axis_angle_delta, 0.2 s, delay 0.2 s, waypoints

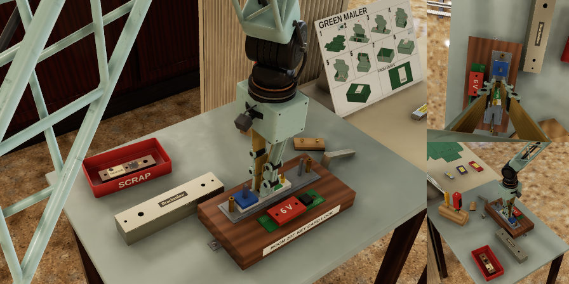R 715 382 86, 0 0 -100, -3 100 0, 14. Base. Camera 241 -161 778, 42 66 -63, 84 -54 0

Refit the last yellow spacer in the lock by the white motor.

position: 0.0 0.0 0.0; rotation: 0.78 0.10 0.62 0.3; gripper: 3.0
base: 0.0 0.0 0.0
